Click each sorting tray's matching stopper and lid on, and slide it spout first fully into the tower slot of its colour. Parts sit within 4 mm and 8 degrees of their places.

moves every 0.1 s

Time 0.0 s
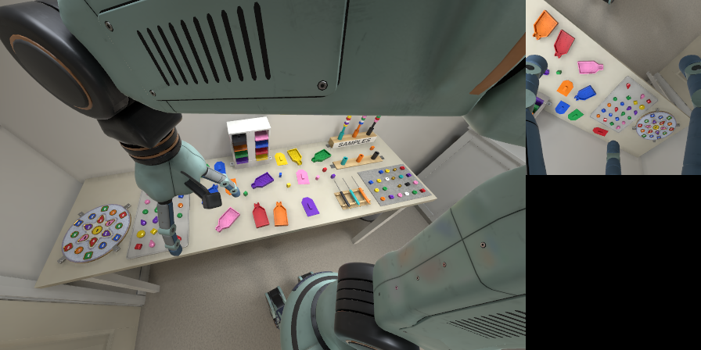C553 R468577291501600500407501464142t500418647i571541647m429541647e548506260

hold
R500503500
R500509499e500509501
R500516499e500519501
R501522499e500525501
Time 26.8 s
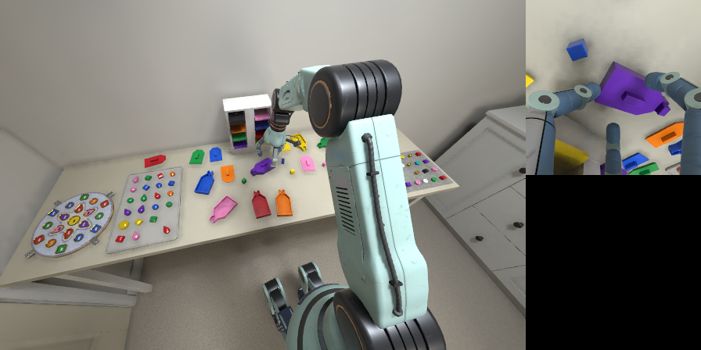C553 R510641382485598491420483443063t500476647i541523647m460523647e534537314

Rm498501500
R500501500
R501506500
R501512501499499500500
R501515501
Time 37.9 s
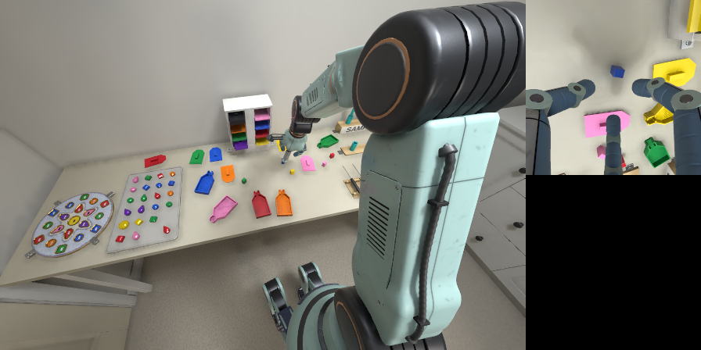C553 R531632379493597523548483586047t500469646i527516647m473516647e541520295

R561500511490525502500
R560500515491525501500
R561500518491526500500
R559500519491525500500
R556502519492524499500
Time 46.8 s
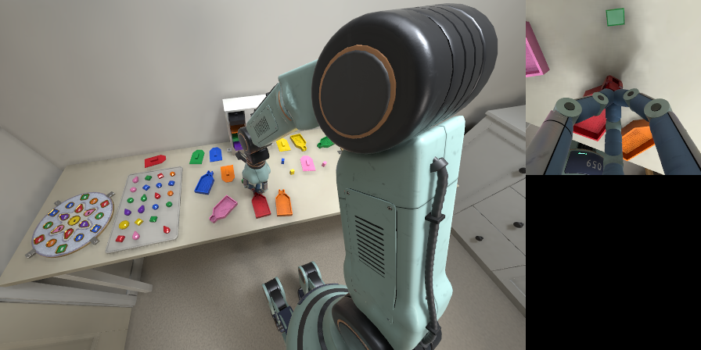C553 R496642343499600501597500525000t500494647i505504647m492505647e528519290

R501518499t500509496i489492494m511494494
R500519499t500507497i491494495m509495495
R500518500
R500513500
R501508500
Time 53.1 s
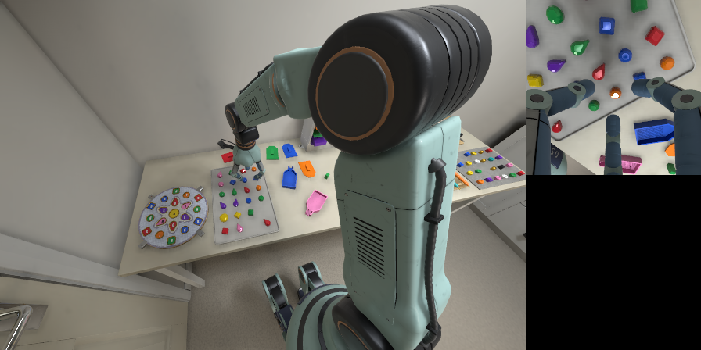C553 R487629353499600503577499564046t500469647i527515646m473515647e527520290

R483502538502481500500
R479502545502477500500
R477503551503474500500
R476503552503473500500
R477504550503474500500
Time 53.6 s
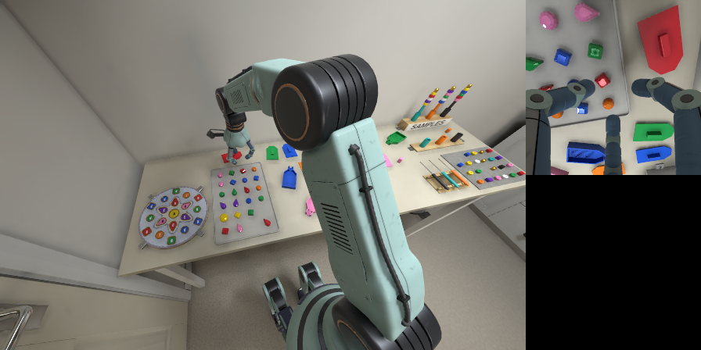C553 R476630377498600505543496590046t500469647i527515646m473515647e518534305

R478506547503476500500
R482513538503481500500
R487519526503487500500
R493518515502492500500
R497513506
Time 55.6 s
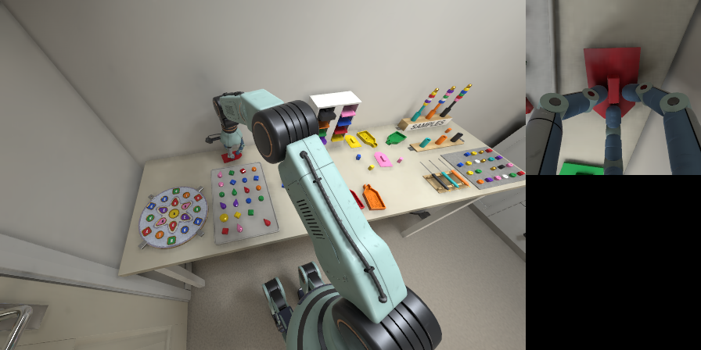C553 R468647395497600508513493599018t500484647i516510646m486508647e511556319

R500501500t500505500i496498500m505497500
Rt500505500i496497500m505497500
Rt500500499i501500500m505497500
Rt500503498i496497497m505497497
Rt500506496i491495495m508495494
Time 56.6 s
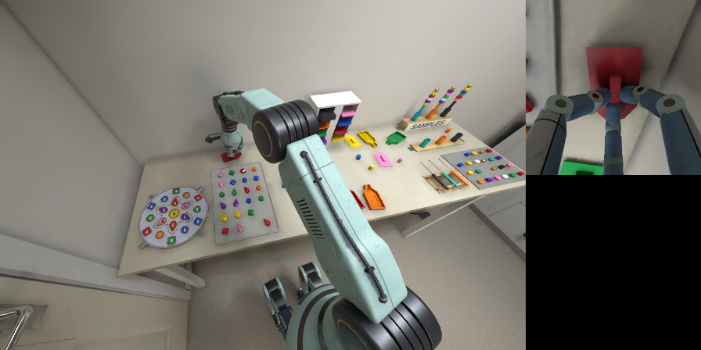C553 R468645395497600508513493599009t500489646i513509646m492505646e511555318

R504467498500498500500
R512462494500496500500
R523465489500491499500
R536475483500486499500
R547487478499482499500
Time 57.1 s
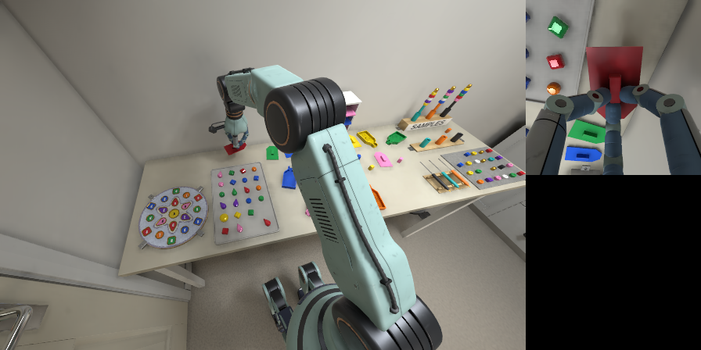C553 R478628390496600508499492600009t500489646i513508646m492505646e518541311

R554496474499480499500t500507497i492493495m507497496
R556499473499479499500i491492495m508496496
R557499472499478499500t500508496i490492494m508496495
R556500473499478499500
R557500473499478499500
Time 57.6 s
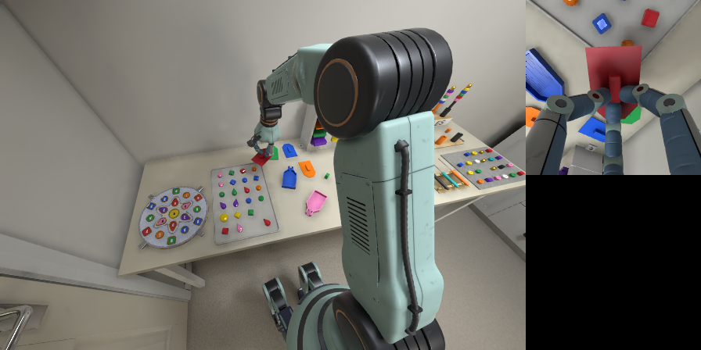C553 R507627375494600505461493592008t500489646i513508646m492504645e533524299

R557500473499478499500i490492494m507496496
R556500473499478499500
R557500473500478499500
R557499473500478500500
R557499473499478500500
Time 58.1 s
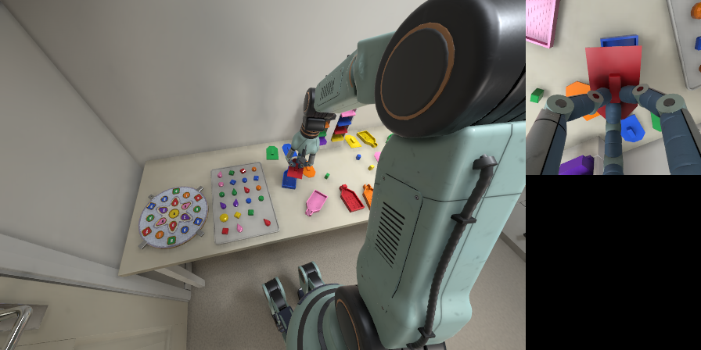C553 R538627360492600502427493568008t500489646i513508646m492504645e543515287

R557500474499478499500
R557501474500478499500
R556502474500479500500
R554505474499481500500
R549511477499485500500
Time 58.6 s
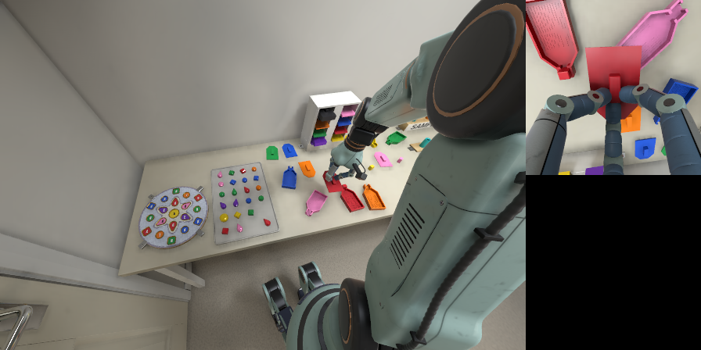C553 R568628345491600499407492535008t500489646i513508646m492504645e550512281

R541518481500490499500
R531519486500494499500t501508496i490491494m506497497
R519515492
R510509496t501507497i491492495m504498498
Rt501506497i493493496m502499499
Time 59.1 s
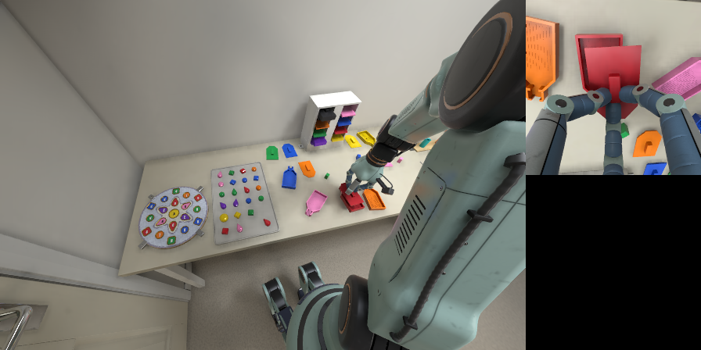C553 R582636338491600498404492526008t500489646i514508646m492505646e555514285

R501501500t501506497
Rt501506497
Rt501506497
R501502501499500498500
R505505501497501497500
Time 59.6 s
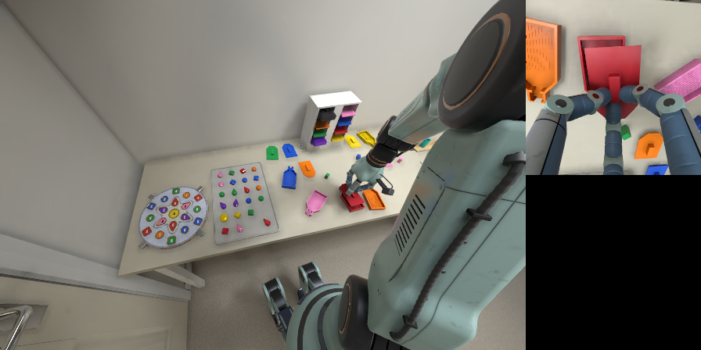C553 R582637338492600497404493526009t500489646i514508646m492505646e555514286

R507509500496503496500
R507512500496503496500
R505514500497502497500
R502514500
R500512500500500499500
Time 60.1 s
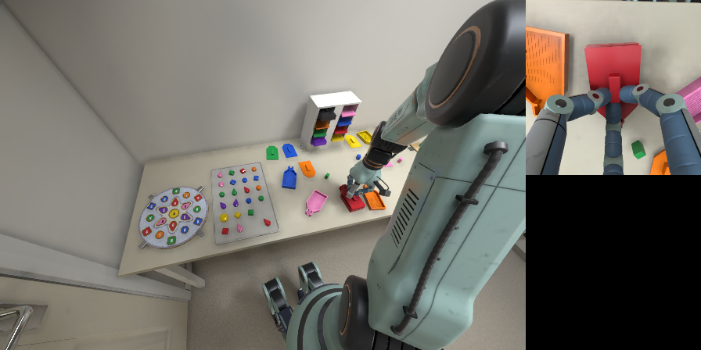C553 R586643338498600492404500530009t500489646i514508646m492505646e557518291

R500512499
R500513499t501506497i492492495m503498499
R500516499i491495496m507495496
R500517499t500506497i490494495m508494495
Rt500507498i489493495m508494496
R499514499
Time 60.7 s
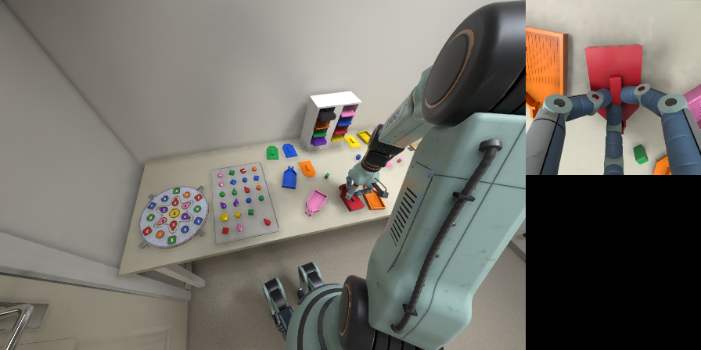C553 R586645338499600493404501529008t500490644i514509645m493505644e558518293

R499509499
R499504499
R499499499
R500497499
R500497499t500507496i490493495m509495495
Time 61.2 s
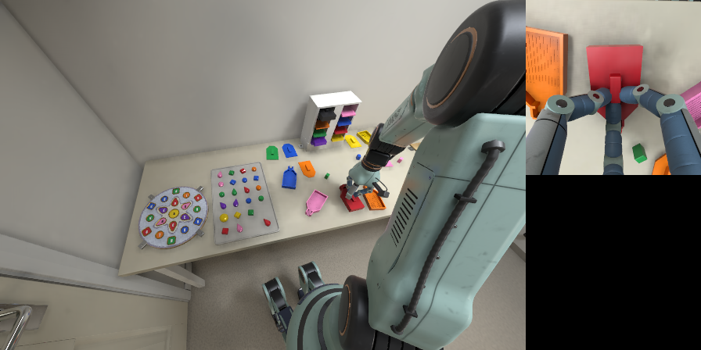C553 R586644337498600492404501529008t500489646i513509646m492504645e557518292

R500498500t500505497i494495497m506497497
hold
hold
Rm505497497
Rt500503499i497498499m503499499
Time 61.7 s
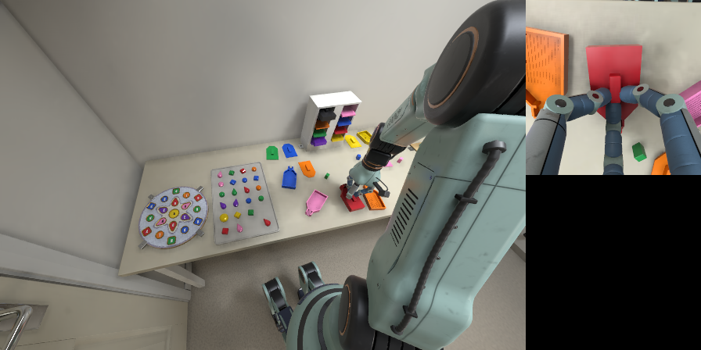C553 R586643338498600492404501529008t500489646i514509646m492505646e557518291

Rt500499500i501500500m499500500
Rt500497500i502501500m498501500
R500499500t500496500i504502500m496502500
R500493500t500488500i509505500m489507500
R500488500500501500500i507504500m489506501
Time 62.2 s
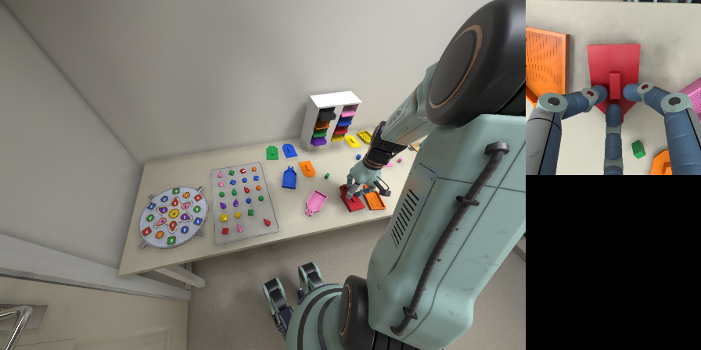C553 R586641337498600492404501530024t500480646i520512647m486508646e557517291

R500487498502508500500i503501500m491505501
R501490496504516500500
R502494493506526500500
R503498491507533500500
R503500489507537502500
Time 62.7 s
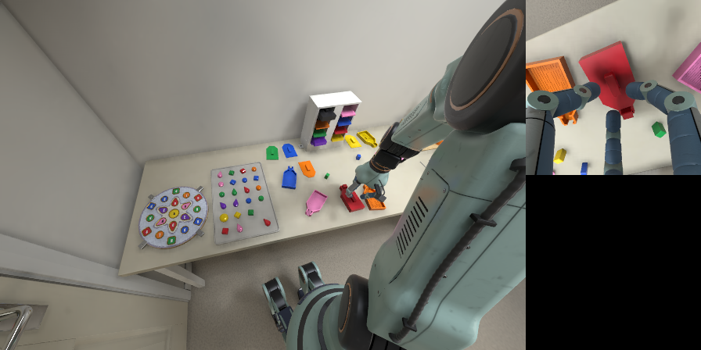C553 R586638335497600503426496567033t500475646i521512647m479512647e555513283

R503500489508538503500
R503501488508536504500
R503502486506532504500
R503503486504521503500
R503503488502510502500
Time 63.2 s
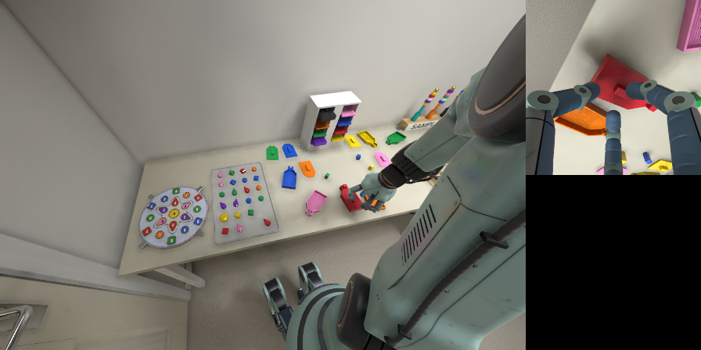C553 R588639328496599517472483594033t500475646i521512647m479512647e553511277

R502502493501504501500
hold
hold
Ri505503500m495503500
Ri506504500m494504500
Ri507504500m494504500
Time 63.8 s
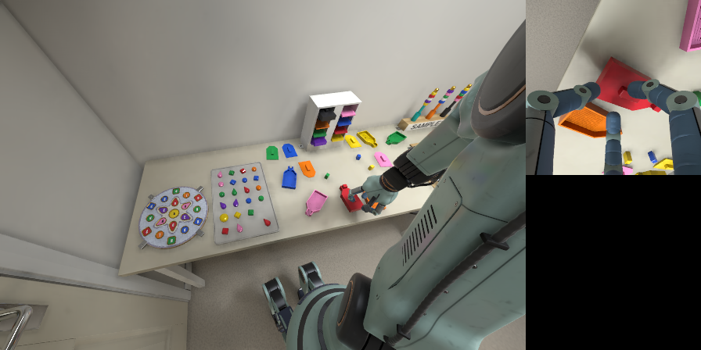C553 R588639327495598517474482595038t500475646i524514647m476514647e553510276

Ri507504500m493504500
Ri508504500m492504500
Ri508504500m492504500
Ri508505500m492504500
Ri508505500m492505500
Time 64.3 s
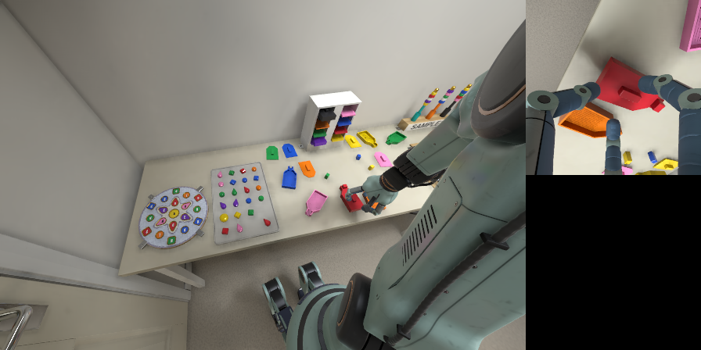C553 R588639327495598517474482595054t500475646i535520647m466520647e554510276

Ri507505500m492505500
Ri505503500
hold
hold
R500504499499501500500
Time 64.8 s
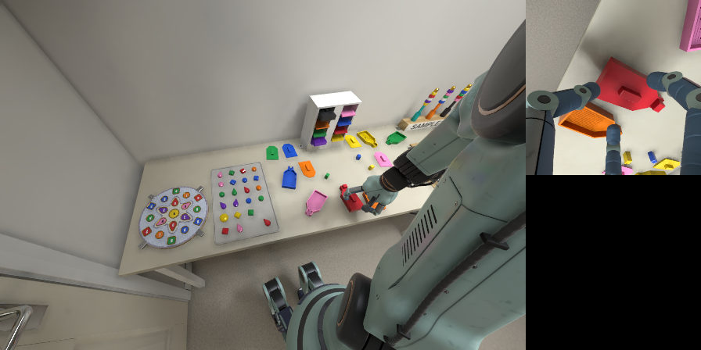C553 R588639327495598517474482595065t500475646i542524647m458524647e554510276

R500509498
R499514499500501500500
R499516499500502500500
R499515499
R500511500
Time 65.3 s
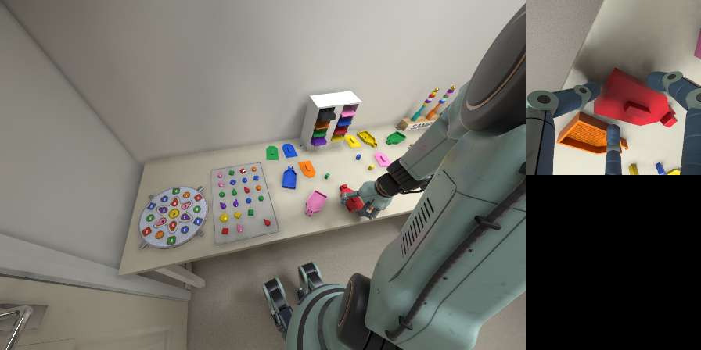C553 R588647326496599516477483596065t500475646i542524647m458524647e557513281

hold
R500501501
hold
R500500500
Rt500507500i492495500m508495500
Ri496497502m504498502
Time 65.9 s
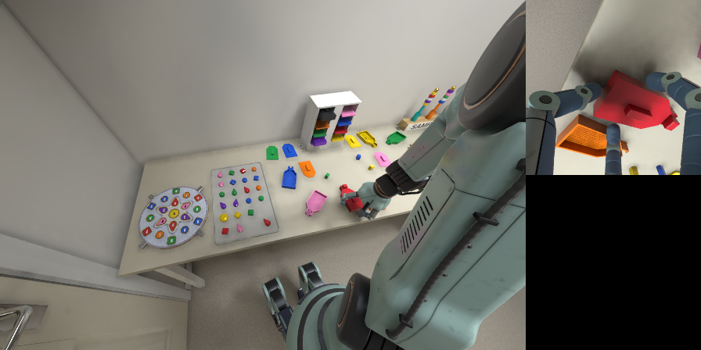C553 R588648326496599516476483596058t500478646i539522647m461523647e557513282

Rt500506500i496498502m504498502
Ri496498502m504498502
Ri496498502m504497502
Ri496497501m505497501
Ri495497501m505497501
Ri495497501m506497501
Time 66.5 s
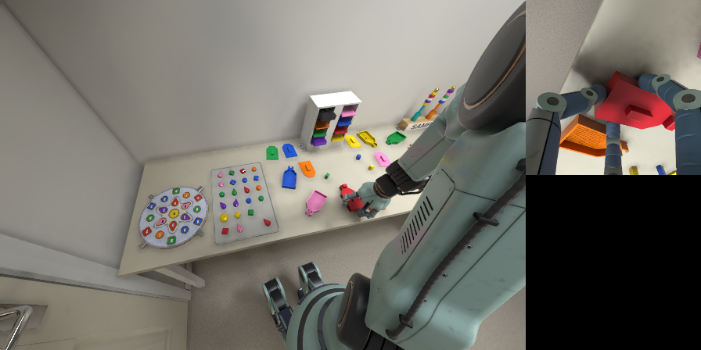C553 R588647326496599517476483596049t500482646i534519650m466519651e557513282

Rm506497501
Rt500501500i493497500m508497500
hold
Rt500502501
hold
R500500500
R500495500502500500500
R500488500503500501500
R501480499503500501500
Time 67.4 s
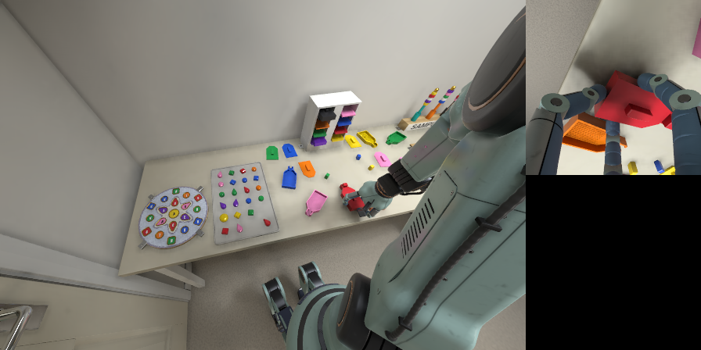C553 R588645327495598519477481595048t500483648i534519651m466519652e556512280

R501475501
R503474513501500500500
R505477528501500500500
R507479544
R509479554500501500500
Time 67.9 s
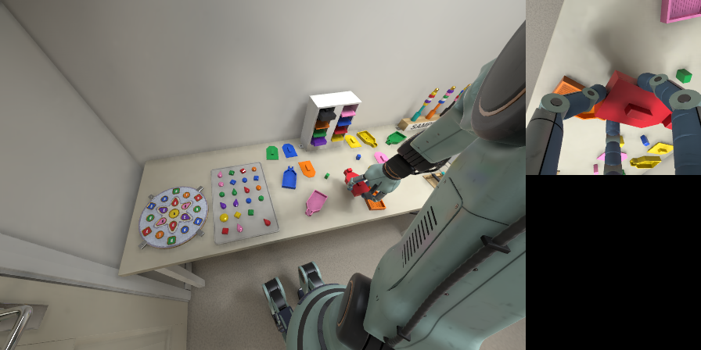C553 R590632337495598521477479595048t500483648i534518651m466519652e553511276

R510479558
R509480557501501501500
R508482552501502501500
R507484545
R505488532
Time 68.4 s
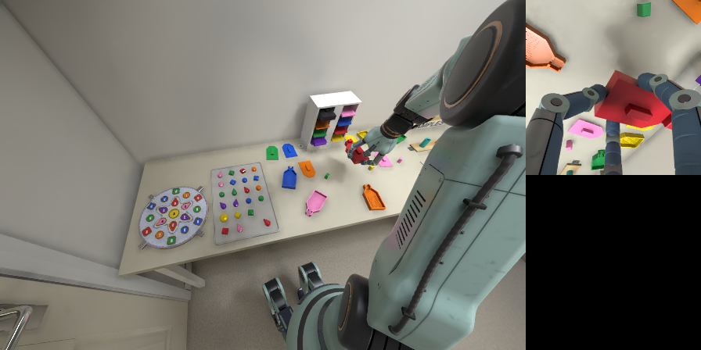C553 R595622366495598520480479596048t500483648i534518651m466519652e559517289

R503493519
R501497508
hold
R500500500
hold
R500500501
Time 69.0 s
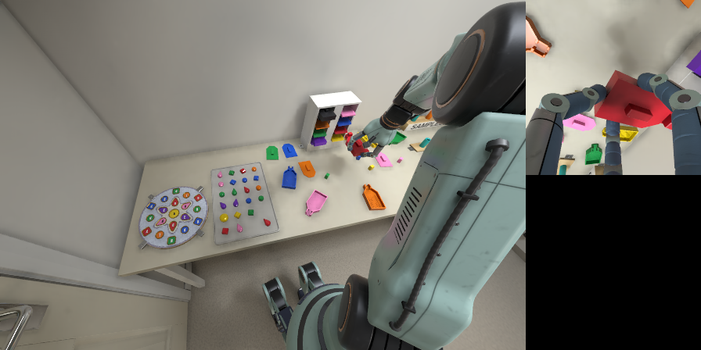C553 R596620371495598521480479596048t500483648i534518651m466519652e560518292

R499499505500501500500
R498500510498501500500
R496500518
R494501525498501501500
R494501528
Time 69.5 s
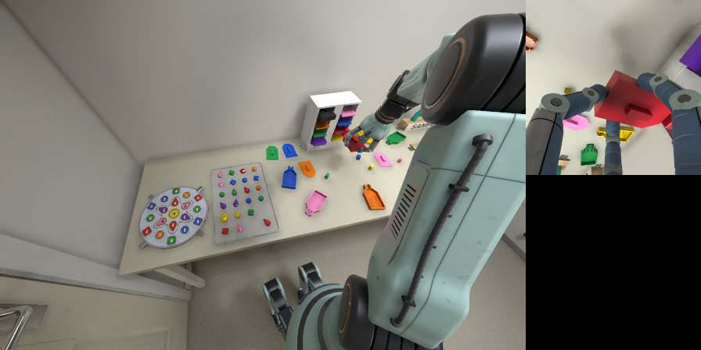C553 R594620378495598518481481596048t500483648i534518651m466519652e562522297

R494502528501500501500
R494501526
R494500525502500500500
R494500524
R495500522
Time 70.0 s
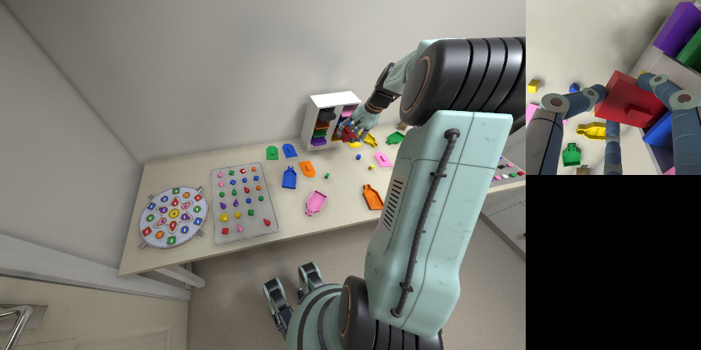C553 R591620393495598519482480596048t500483648i534518651m466519652e563529306

R496501517
R497500512
R499499506
hold
R500500500
hold
